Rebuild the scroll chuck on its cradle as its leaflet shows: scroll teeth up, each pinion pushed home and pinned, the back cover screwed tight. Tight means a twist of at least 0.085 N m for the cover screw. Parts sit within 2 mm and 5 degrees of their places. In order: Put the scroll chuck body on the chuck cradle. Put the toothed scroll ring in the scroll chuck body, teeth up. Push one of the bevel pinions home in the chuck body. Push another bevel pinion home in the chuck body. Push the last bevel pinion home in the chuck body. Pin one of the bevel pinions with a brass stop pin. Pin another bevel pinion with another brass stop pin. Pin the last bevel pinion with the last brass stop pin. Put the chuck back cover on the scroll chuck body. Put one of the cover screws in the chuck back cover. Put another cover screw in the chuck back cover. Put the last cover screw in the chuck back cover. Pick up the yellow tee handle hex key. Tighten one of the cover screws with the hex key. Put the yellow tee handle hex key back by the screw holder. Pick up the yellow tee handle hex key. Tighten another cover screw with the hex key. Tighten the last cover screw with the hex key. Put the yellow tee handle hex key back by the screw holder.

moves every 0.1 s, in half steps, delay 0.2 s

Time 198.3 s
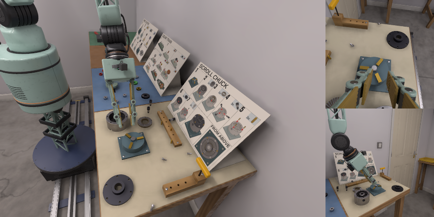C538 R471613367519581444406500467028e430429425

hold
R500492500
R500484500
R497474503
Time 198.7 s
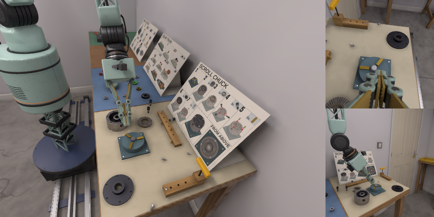C538 R471613367519581444406500467000e430430425

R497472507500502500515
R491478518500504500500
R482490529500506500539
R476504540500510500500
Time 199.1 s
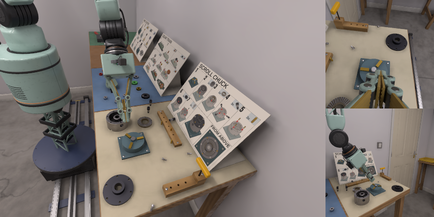C538 R470608368519581444405500468000e427426427

R472510544499512502540
R475514544499510502540
R479514539499510502540
R477514535502510501538
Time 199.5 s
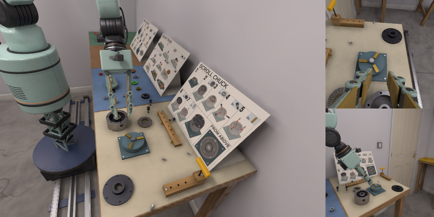C538 R465608376516580443403500474045e428425433

R478514537502508501540
R476518540502510501531
R473522543500510500527
R473526540499510502500
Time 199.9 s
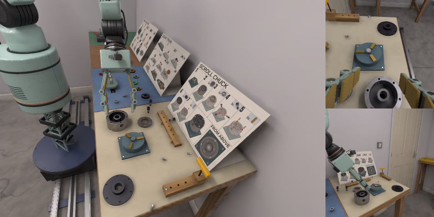C538 R461611384512580442402501480103e432426438

R477526532500510503500
R487524520
R494518508502504501500
R497510500
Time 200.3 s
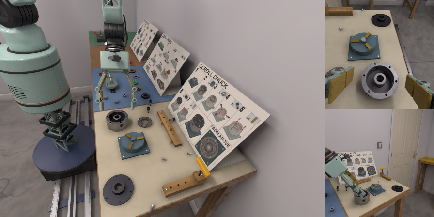C538 R456616392508580441401500487122e437430444

hold
hold
hold
R500506497
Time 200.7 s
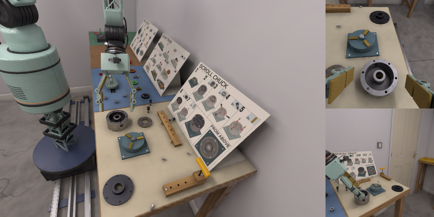C538 R456618392507580441401500488122e440433445

R501514493
R502526488
R504536485
R505542484
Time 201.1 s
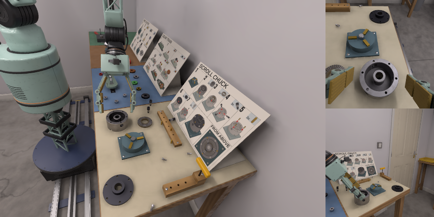C538 R456620391507580441401500488122e440434444

R503542484
R501534486
R500526490
R501516493
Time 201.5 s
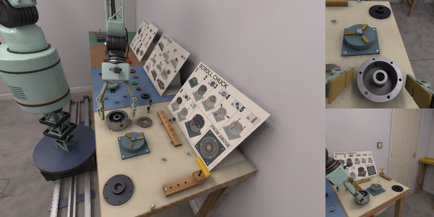C538 R456628388507580441401500488122e446441439

R500510497
hold
hold
R500500500
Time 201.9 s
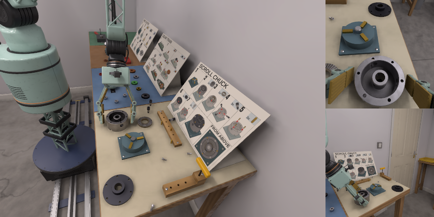C538 R456631387507580441401500488122e448445437

hold
R500500500500500500460
R500500500500500500460
R500500500500500500460
R500500500500500500460
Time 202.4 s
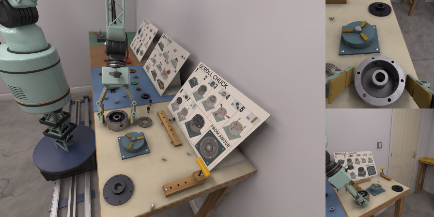C538 R456632387507580441401500488122e449445437

R500500500500500500460
R500500500500500500490
R500500500500500500490
R500500500500500500490
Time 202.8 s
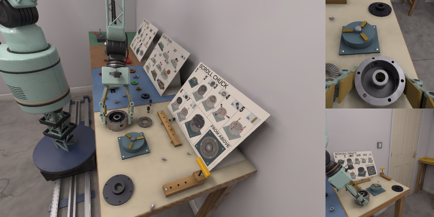C538 R456632387507580441401500488099e449445437

hold
hold
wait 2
R500496500
R501490498
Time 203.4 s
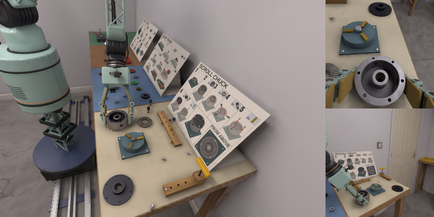C538 R456632387507580441401500488099e449445437

R501480498
R503466497
R505448494500498500500
R511434486500496500500
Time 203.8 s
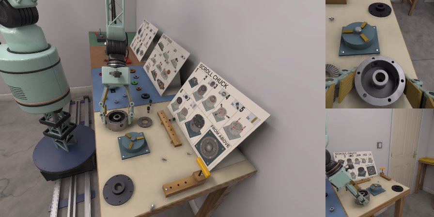C538 R456630386507581441401500488099e448445437

R520416478498494499500
R529414467498490499500
R539424452498486499500
R547444438498484499500
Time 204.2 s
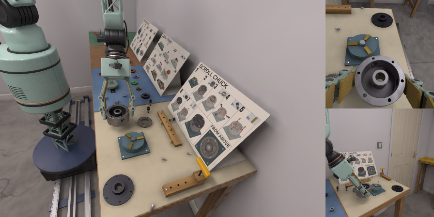C538 R459618383509581442401499484099e439434437

R556466430497480497500
R558484428497478497500
R554506433497480497500
R545518441497484497500
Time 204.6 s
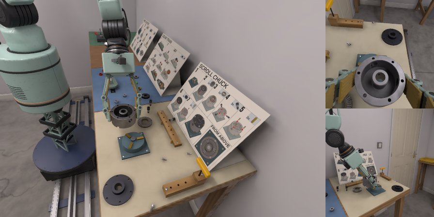C538 R469609369516581444404499472099e429426430

R535522456497488497500
R524522470498492496500
R513512487500496497500
R504504498
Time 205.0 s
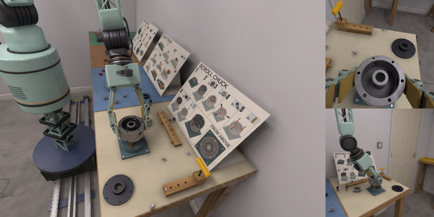C538 R478615358522581445408499462099e430432419

R500496503
hold
hold
hold
